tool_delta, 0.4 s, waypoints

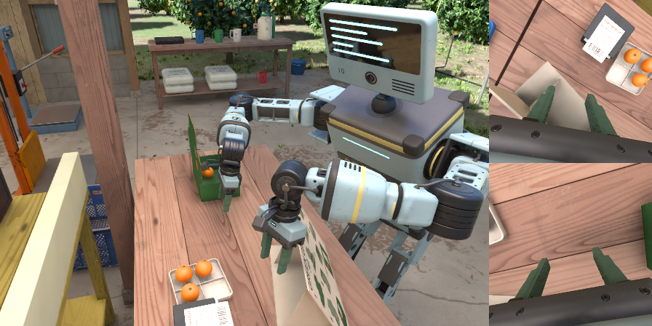R -70 715 1008, -17 98 -3, -25 -1 97, 69. L 70 584 591, -13 99 -11, -58 1 81, 50. Base. Camera 835, 0 48 87, 100 0 0

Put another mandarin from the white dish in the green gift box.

R558359515500500500500 L500500500500500500500
